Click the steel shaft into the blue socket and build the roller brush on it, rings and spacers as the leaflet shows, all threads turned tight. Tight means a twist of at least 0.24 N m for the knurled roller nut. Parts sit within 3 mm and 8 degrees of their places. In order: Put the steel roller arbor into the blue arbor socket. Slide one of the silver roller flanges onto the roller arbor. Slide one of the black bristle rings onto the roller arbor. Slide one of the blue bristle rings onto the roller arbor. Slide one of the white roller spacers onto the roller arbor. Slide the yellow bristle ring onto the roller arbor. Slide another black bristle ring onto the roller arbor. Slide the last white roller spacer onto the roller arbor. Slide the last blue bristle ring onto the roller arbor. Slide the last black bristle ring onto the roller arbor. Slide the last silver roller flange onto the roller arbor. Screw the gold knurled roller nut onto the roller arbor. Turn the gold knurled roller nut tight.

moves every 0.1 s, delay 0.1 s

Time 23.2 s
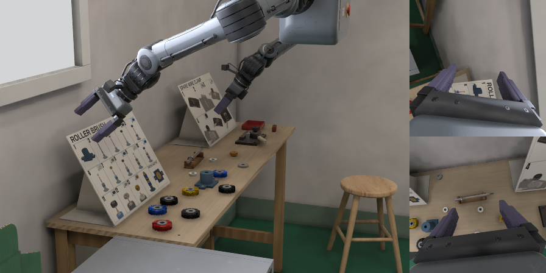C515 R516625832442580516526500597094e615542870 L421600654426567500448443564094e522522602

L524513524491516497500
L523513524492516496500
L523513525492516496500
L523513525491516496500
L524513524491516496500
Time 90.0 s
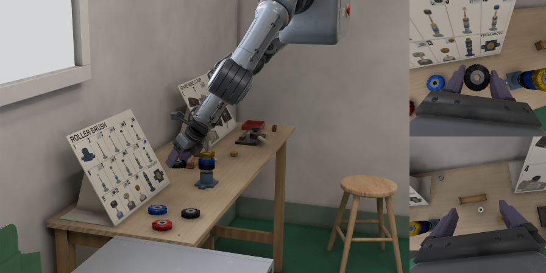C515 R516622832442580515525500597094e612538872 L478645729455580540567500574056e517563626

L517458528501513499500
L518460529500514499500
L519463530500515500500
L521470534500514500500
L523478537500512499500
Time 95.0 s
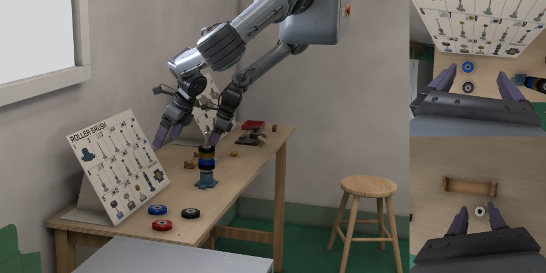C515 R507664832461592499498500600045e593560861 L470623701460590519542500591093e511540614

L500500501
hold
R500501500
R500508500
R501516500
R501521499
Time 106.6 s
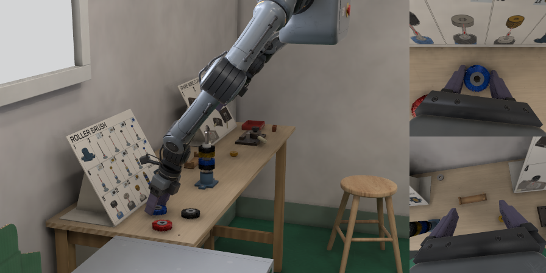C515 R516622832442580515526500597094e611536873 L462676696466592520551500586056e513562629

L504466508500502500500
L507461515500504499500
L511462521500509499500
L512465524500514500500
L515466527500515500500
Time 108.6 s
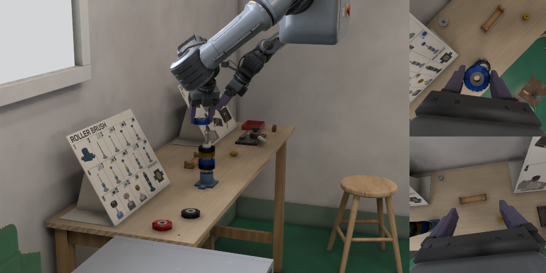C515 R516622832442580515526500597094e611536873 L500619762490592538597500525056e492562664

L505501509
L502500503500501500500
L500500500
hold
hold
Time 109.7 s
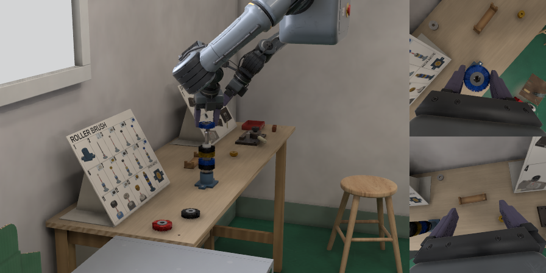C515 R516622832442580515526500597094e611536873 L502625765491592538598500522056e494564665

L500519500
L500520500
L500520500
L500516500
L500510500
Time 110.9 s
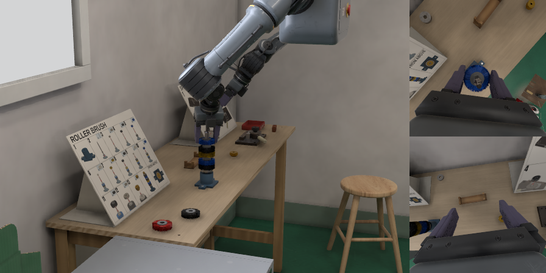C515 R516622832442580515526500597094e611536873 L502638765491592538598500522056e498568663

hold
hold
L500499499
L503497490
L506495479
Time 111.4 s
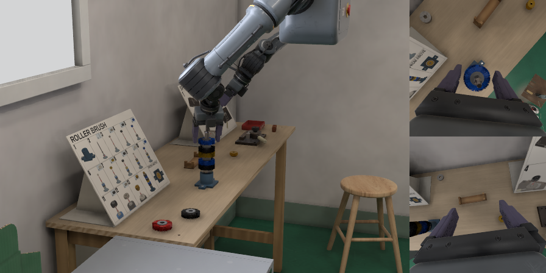C515 R516622832442580515526500597094e611536873 L502638764491592538598500522072e498568663

L508493466
L510491457
L509493452
L506498451500499499500
L498507453500494499500
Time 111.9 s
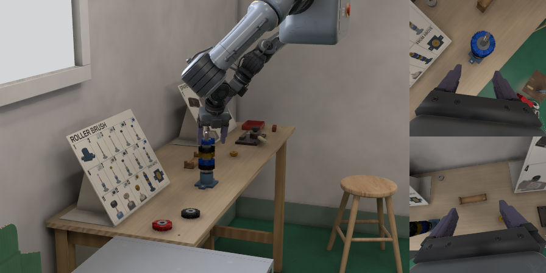C515 R516622832442580515526500597094e611536873 L507634743491592538597500522072e500562643

L492516455500490500500
L487523458500488500500
L485526459500487500500
L484527458500487500500
L484526458500488500500
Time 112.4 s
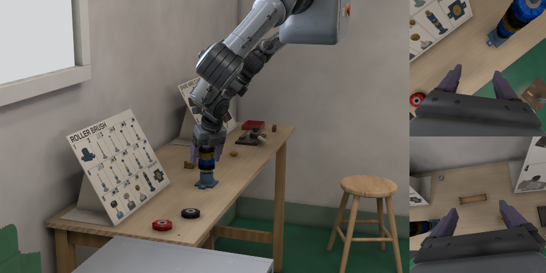C515 R516622832442580515526500597094e611536873 L500645719484592535591500542072e510553623

L484526459500488501500
L484526459500488501500
L485525460500488500500
L486523464500489500500
L490517473500492500500
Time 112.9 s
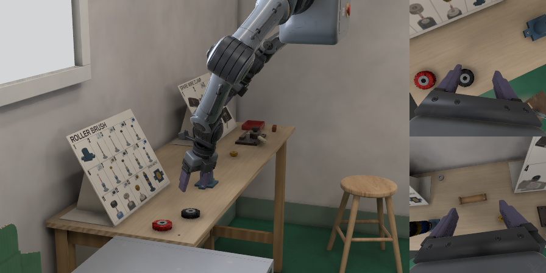C515 R516622832442580515526500597094e611536873 L491659696477592530579500562072e517548614

L493511482500494500500
L496506490
hold
hold
hold
L500508500
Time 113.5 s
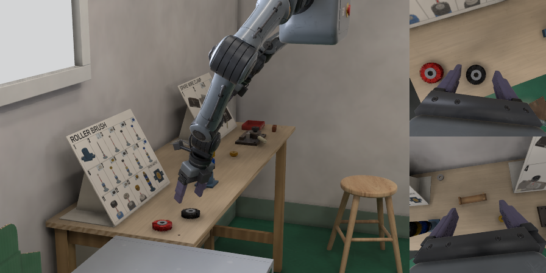C515 R516622832442580515526500597094e611536873 L488664689474592529574500567072e518548613

L500517500
L501521501
L501522501
L501519500
L501514500
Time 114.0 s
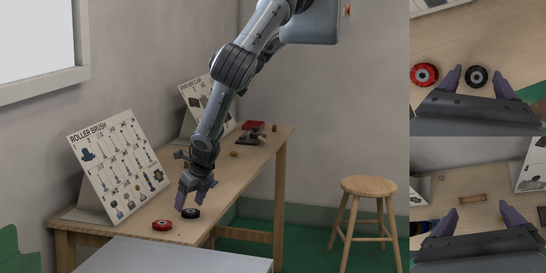C515 R516622832442580515526500597094e611536873 L488672690474592529574500567072e519553616

L500507500500500501500
hold
L500500500
L500500500500500500460
L500500500500500500460
L500500500500500500460
hold
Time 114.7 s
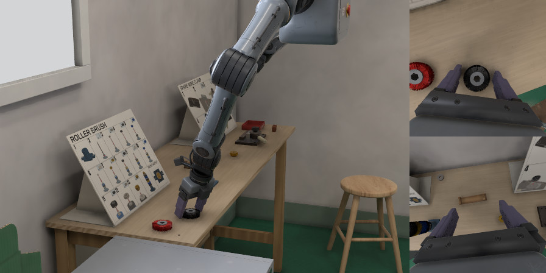C515 R516622832442580515526500597094e611536873 L488676689474592529574500567072e519556618

hold
L500500500500500500460
L500500500500500500490
L500500500500500500490
L500500500500500500490
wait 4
L500488502
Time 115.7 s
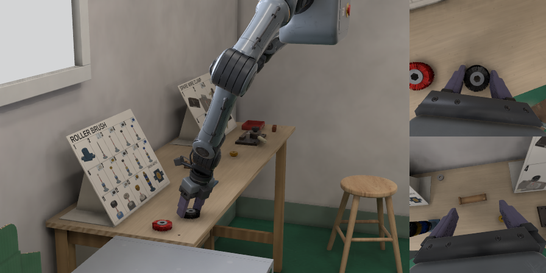C515 R516622832442580515526500597094e611536873 L488676689474592529574500567056e519556618

L500475504500501500500
L501464510500502500500
L503457519500503500500
L504456528500506499500
L504458533500508499500e487489501
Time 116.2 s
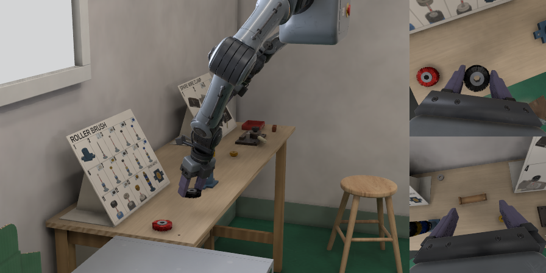C515 R516622832442580515526500597094e611536873 L490656698476592531578500562056e517547614

L505459535500508500500
L506460535500508500500
L506461536500507500500
L505461537500507500500
L506461537500507499500
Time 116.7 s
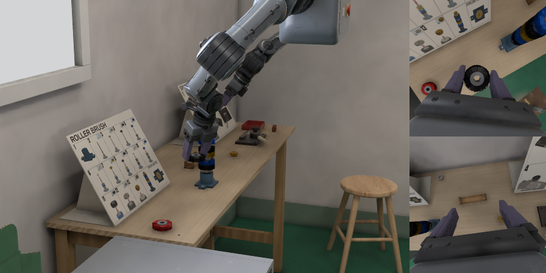C515 R516622832442580515526500597094e611536873 L493636715479592534586500552056e511546617

L506463539500507499500
L506469543500507500500
L507477548500507500500
L508486551499507500500
L508494553499506500500
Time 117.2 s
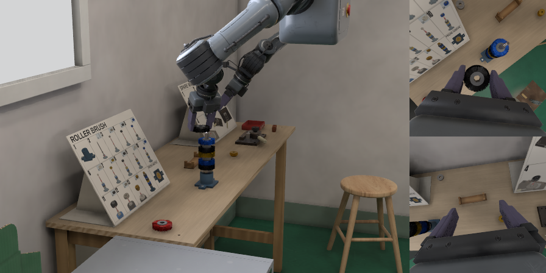C515 R516622832442580515526500597094e611536873 L498619742485592536592500538056e495555643

L508500552500505500500
L508503547500504500500
L507503536500503500500
L504502525500503500500
L502502512
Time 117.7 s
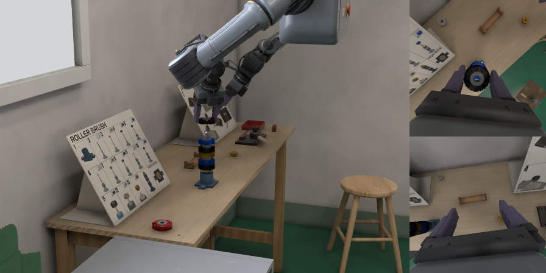C515 R516622832442580515526500597094e611536873 L502619763487592537595500532056e491560665

hold
hold
hold
L500507500
L500515500
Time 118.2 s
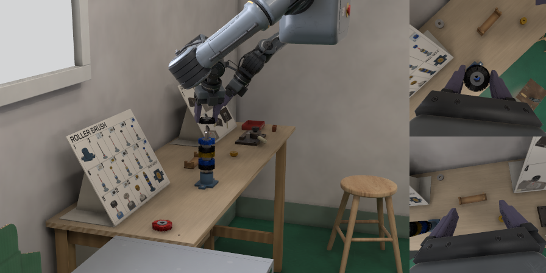C515 R516622832442580515526500597094e611536873 L502620765488592537595500531056e491561668

L500518500
L500517500
L500517499501500500500
L500518499
L500514500
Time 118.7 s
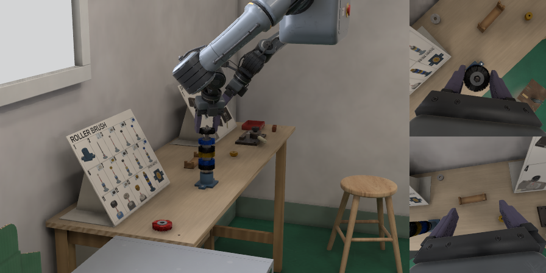C515 R516622832442580515526500597094e611536873 L502630765488592537595500531056e494564665

L500510500
L500505500
L500501500
hold
hold
L500500500500500500517
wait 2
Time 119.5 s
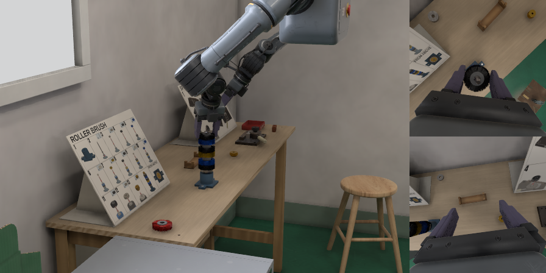C515 R516622832442580515526500597094e611536873 L502634765488592538595500531056e495565664

hold
hold
hold
L502498495
L505495485
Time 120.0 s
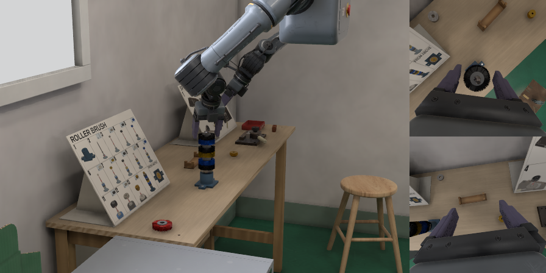C515 R516622832442580515526500597094e611536873 L502634765488592537595500531073e495565664

L507493472
L507491462
L502490460500496500503
L494493465500491500500
L486495468501487500506
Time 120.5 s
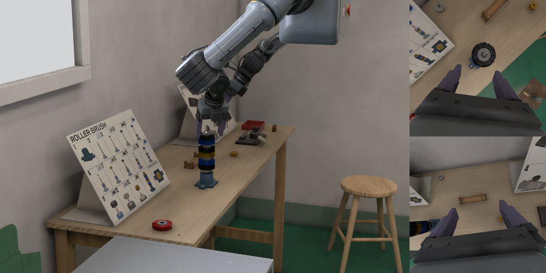C515 R516622832442580515526500597094e611536873 L504629747486592537594500535073e497559645

L478495467501484500500
L474495464500482501504
L473496464500482501500
L473496465501483501503
L473496464501483501500
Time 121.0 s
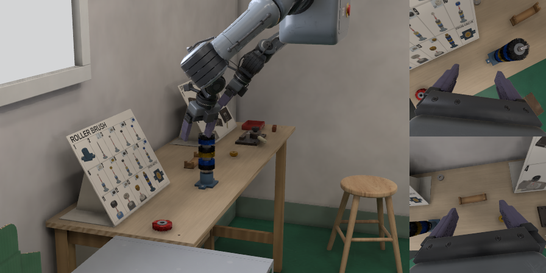C515 R516622832442580515526500597094e611536873 L492627730475591532580500560083e501553631

L473495463501483501504
L473495463501483501500
L474495465501483501503
L476496466500484500500
L479496472500486500500
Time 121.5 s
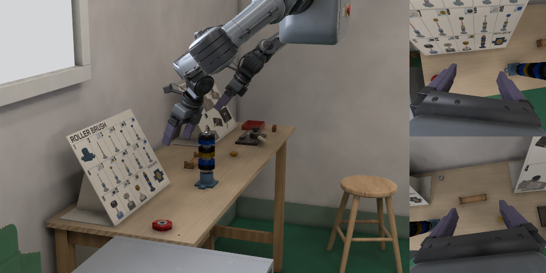C515 R516622832442580515526500597094e611536873 L477624710464590524556500583093e507542618

L485497479500490501500
L492499488500495501500
L497500495500498500500
hold
hold
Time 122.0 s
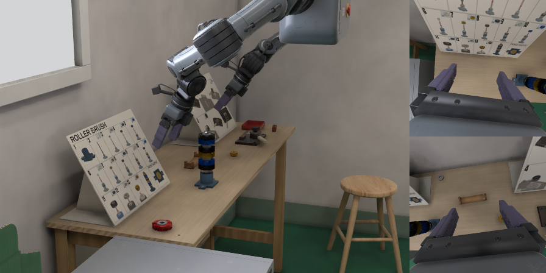C515 R516622832442580515526500597094e611536873 L470623701461590519542500591093e509538614

hold
B504500500
B515500500
B531500500
B544500500
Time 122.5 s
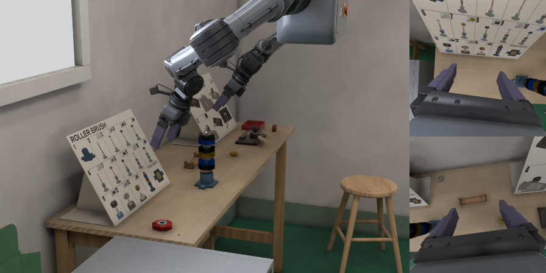C515 R513622833442580515526500597094e609536874 L466623702461590518542500591093e506538615

B552500500
B553500500
B548500500
B537500500
B523500500
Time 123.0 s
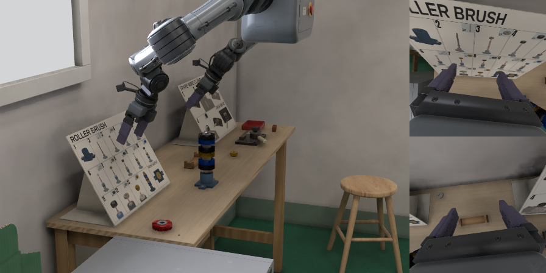C515 R486622843442580515526500597094e584536883 L439623712460590519542500591093e481538624

hold
hold
hold
hold
hold
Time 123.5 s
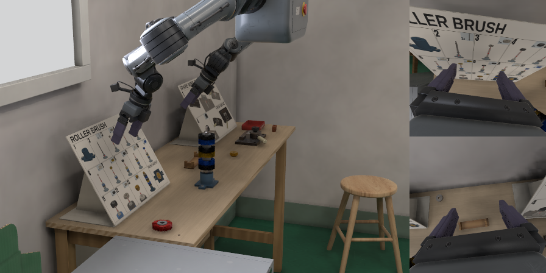C515 R483622844442580515526500597094e578536885 L437623713461590519542500591093e476538626

hold
R493506492500497499497
R484513483500494498492
R475520474500491498500
R471525469501488497487
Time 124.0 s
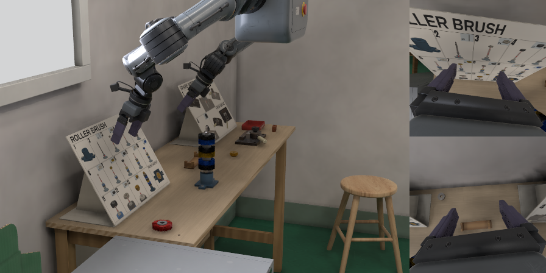C515 R478626839443581512519500598093e575541884 L437623713461590519542500591093e476538626

R469527466501487496500
R468527465500487496495
R468527465500487497500
R468527465500487497495
R468527465500487496500
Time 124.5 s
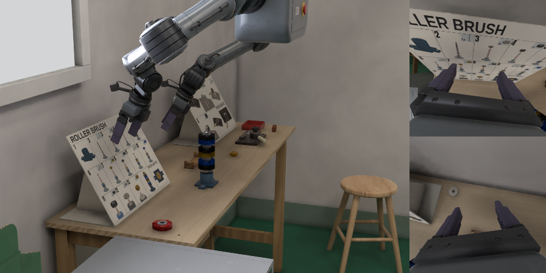C515 R460641821447585498494498600071e556558874 L437623713461590518542500591093e475538626

R468526466500487496495
R469527466501487496500
R469527466501487497495
R470525467500488497500
R473523470500489497500
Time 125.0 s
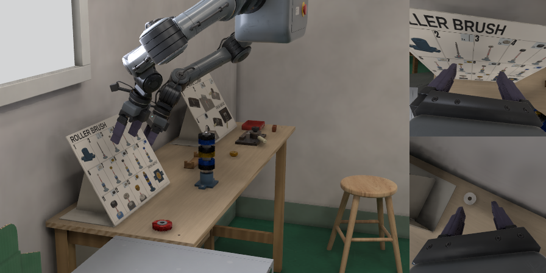C515 R440658800456588485467499595061e529568853 L437623713461590518542500591093e476538626

R479518477500491498500
R486512484500494498500
R493506493500497499500
R498502498501499500497
R501500500500500500497
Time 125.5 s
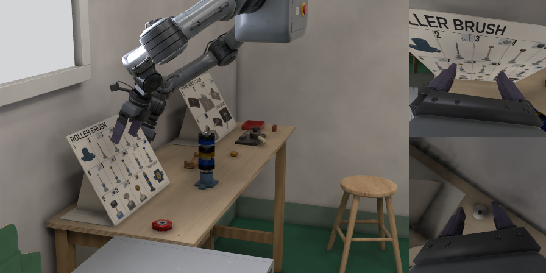C515 R433664793460590481458500591061e519569843 L437623713461590519542500591093e476538626

R500499500
R500500500500500500500
R500500500
hold
hold
R499508500
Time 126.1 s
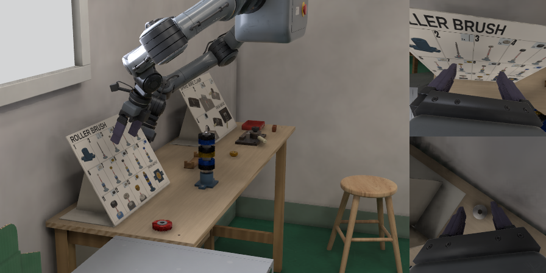C515 R433664793460590481458500591058e519569843 L437623713461590519542500591093e476538626

R500517500
R501522500
R500522501
R500519500
R500514500
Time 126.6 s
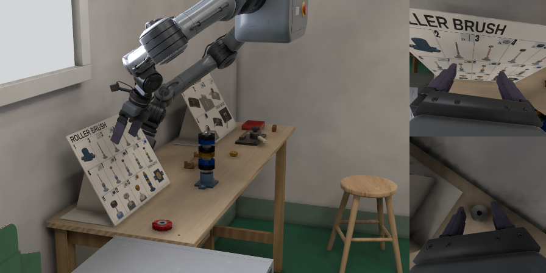C515 R433672793460590481458500591058e518571837 L437623713461590519542500591093e476538626

R501507500
hold
R500500500
R500500500500500500460
R500500500500500500460
R500500500500500500460
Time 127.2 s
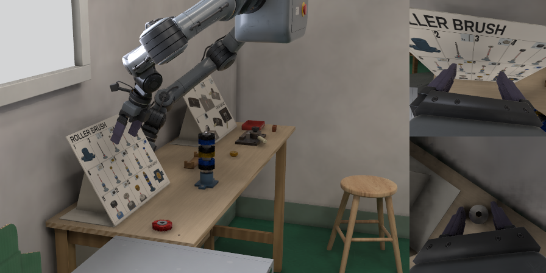C515 R433676793460590481458500591058e518572835 L437623713461590519542500591093e476538626

hold
hold
R500500500500500500460
R500500500500500500490
R500500500500500500490
R500500500500500500490
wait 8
R501489499
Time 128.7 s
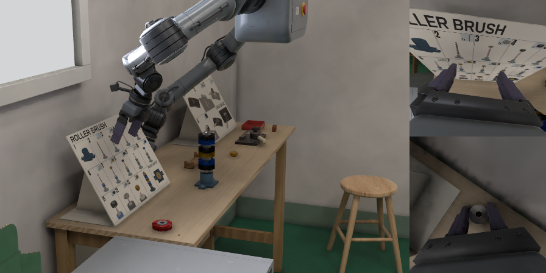C515 R433676793460590481458500591042e518572834 L437623713461590519542500591093e476538626

R504476498500499500500
R510466496
R519461492500498500500
R527461487500494500500
R532463485500491499500
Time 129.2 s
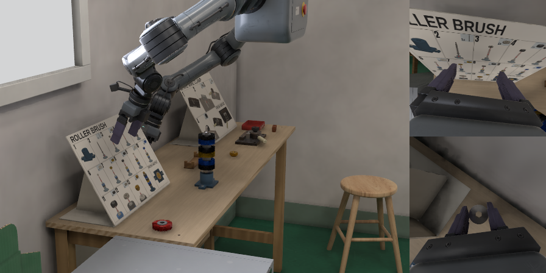C515 R439660790460590480455499589042e522569846 L437623713461590519542500591093e476538626

R534465484500491499500
R535466484500492500500
R536466483500492500500
R536466483500492499500
R536466483500493499500
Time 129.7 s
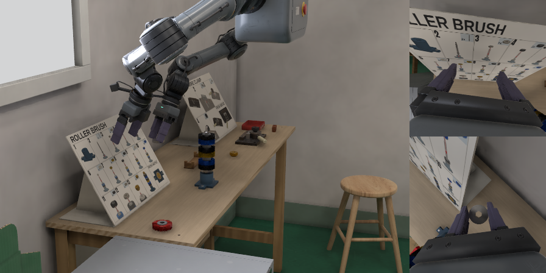C515 R460638779464590474440499580042e530564859 L437623713461590519542500591093e476538626

R536467483500493499500
R537468483499491499500
R539470483500491499500
R542476481500492499500
R544484479500494500500
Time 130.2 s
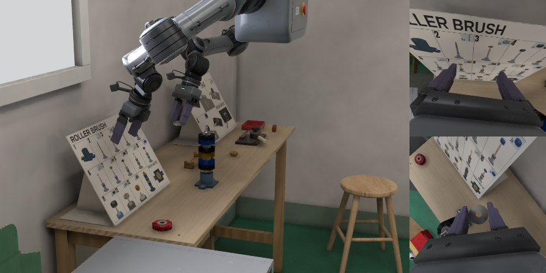C515 R481621770469590469429500571042e531562862 L437623713461590519542500591093e476538626

R544492479500495500500
R542498480500496499500
R532502485500497499500
R521503490500498500500
R511502495
